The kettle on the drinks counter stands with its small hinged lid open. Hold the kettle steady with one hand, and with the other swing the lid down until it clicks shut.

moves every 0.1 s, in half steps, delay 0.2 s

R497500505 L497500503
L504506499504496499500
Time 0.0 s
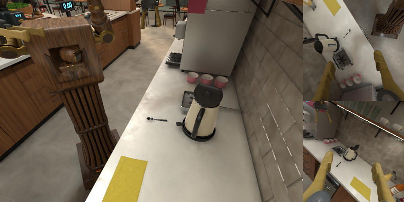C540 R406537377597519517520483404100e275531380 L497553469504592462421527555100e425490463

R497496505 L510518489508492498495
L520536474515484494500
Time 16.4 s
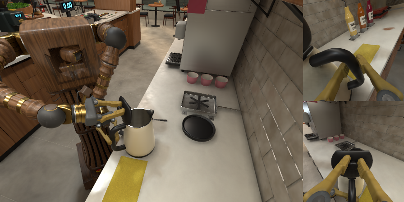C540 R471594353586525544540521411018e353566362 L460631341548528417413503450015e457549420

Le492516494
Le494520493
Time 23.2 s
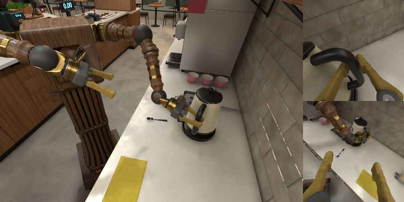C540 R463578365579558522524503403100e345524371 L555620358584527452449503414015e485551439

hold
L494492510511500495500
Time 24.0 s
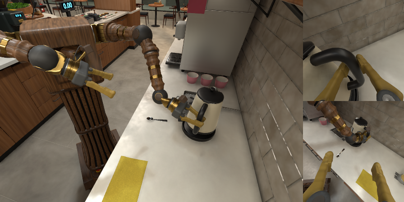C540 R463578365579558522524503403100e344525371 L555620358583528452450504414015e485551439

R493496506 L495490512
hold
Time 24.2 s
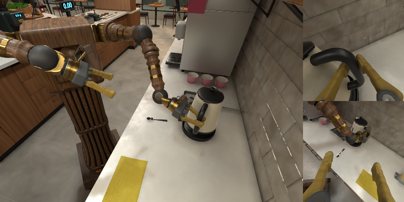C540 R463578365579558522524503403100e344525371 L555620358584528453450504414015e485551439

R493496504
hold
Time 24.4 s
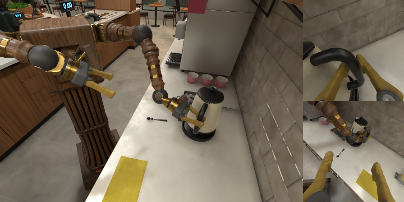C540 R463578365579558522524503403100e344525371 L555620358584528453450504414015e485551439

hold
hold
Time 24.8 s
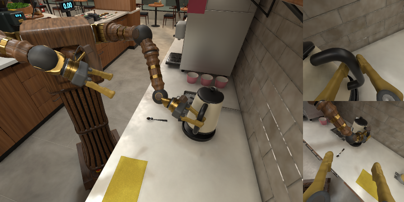C540 R462578365579558522524503403100e344525370 L555620358584528453450504414015e485551439

L492524510
L493526512
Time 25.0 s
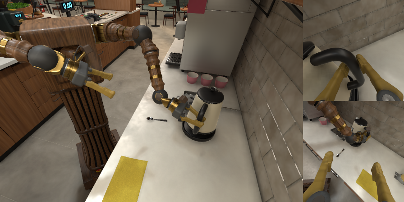C540 R462578365579558522524503403100e344525370 L555621357584528453450504414015e484552439

L493522512
L493518514
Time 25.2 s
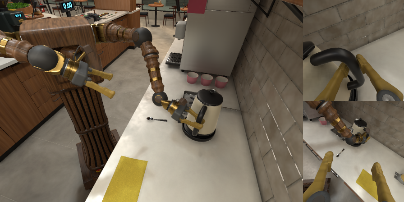C540 R462578365579558522524503403100e344525370 L555624357583528453450504414015e484555438

L494508516507500494500
L494500518505500495500
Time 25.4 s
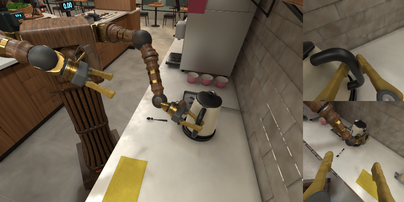C540 R462578365579558522524503403100e344525370 L554627357584528453450504414015e484557438

hold
hold
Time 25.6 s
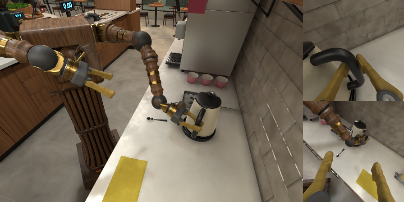C540 R462578365579557522524503403100e344525370 L554627357584526452449504414015e484558438

R497498505
L497500513
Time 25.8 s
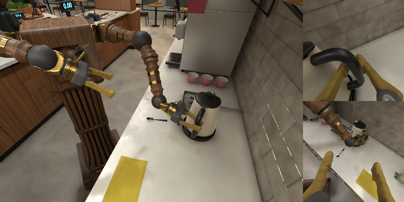C540 R462578365579557522524503403100e344525370 L554627358583526452449503414015e484557438

hold
L499504513499498502525
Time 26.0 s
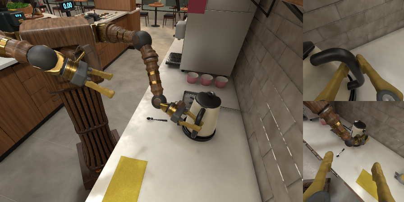C540 R462578365579557522524503403100e344525370 L554627358584526452449503414015e484557438

L499506513
L497506511500498500533
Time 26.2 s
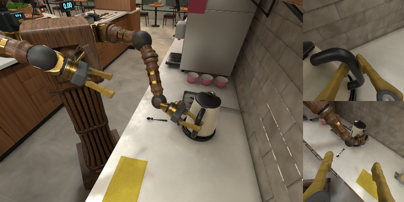C540 R462578365579557522524503403100e344525370 L554627358583527452450502414027e485558438

L498504509
L494500510
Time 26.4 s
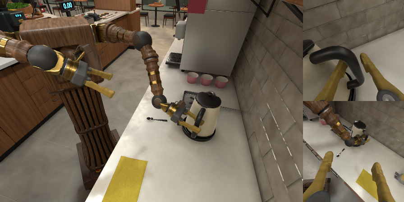C540 R462578365579557522524503403100e344525370 L554628358584527452450502414052e485558438

L480494518e483518484
L460486529e486496487
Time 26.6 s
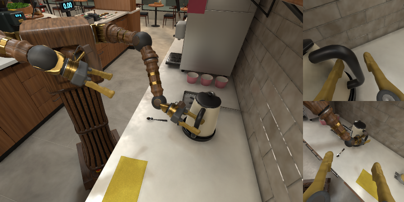C540 R462578365579557522524503403100e344525370 L554628358584527452450502413052e485559438

L437478535e487480489
L419478540500498500521e485474491
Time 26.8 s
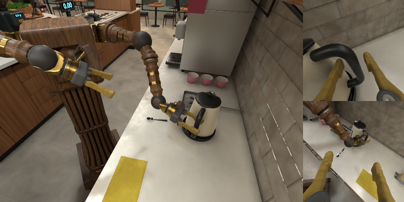C540 R462578365579557522524503403100e344525370 L551627360584527452450502414052e484556438

L403480532501494502500e472476478
L388484521502488501539
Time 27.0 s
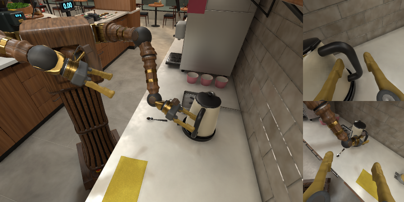C540 R462578365579557522525503403100e344525370 L545626363584526452450502414053e484550439

L382488508504484501500
L385492503504484501517
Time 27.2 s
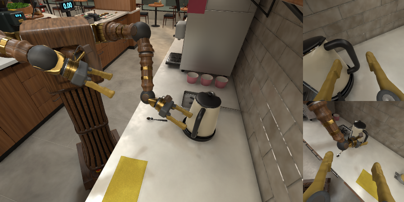C540 R462578366579558522525503403100e344525370 L536624365585527454452502412083e481546438

L403494502502486501500
L429496504502490501500
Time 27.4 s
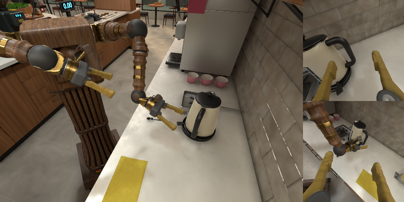C540 R462578365579557522524503403100e344525370 L524623364587528459457504410100e477544434

L458496505
L480498503
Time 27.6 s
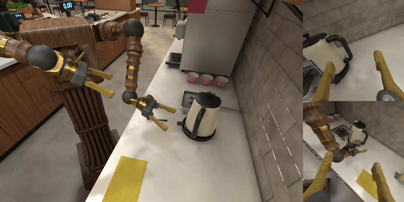C540 R462578365579557522524503403100e344525371 L519623364588528462459504409100e474543432

L493498504
hold
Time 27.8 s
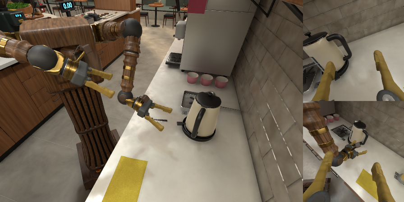C540 R462578365579557522524503403100e344525371 L517623364588529462460504409100e473543431

hold
hold
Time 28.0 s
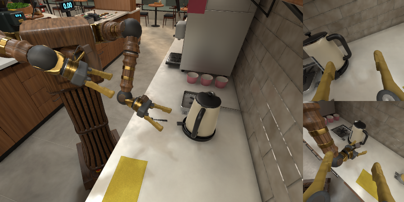C540 R462578365579557522524503403100e344525371 L516623364588529463460504409100e473543431

hold
hold
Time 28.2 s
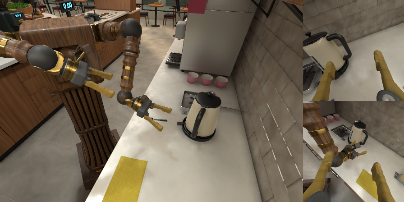C540 R462578365579557522524503403100e344525371 L516623364588529463460504409100e473543431

hold
hold
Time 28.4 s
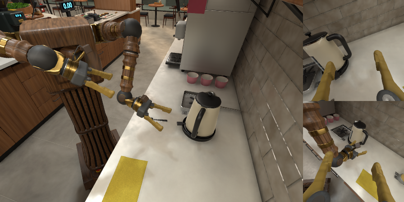C540 R462578365579557522524503403100e344525371 L516623364588529463460504409100e473543431

hold
hold
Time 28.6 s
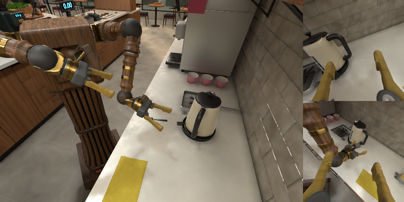C540 R462578365579557522524503403100e344525371 L516623364588529463460504409100e473543431

hold
hold
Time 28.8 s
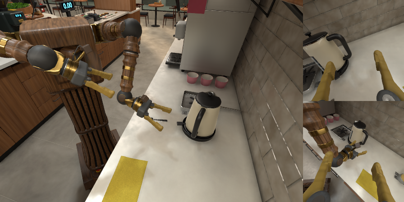C540 R462578365579557522524503403100e344525371 L516623364588529463460504409100e473543431

hold
hold
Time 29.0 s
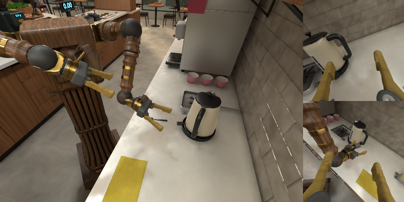C540 R462578365579557522524503403100e344525371 L516623364588529463460504409100e473543431

hold
hold
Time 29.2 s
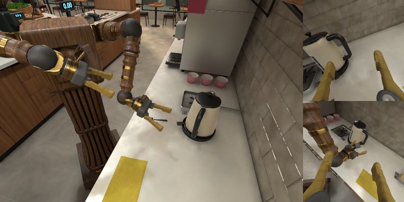C540 R462578365579557522524503403100e344525371 L516623364588529463460504409100e473543431

done
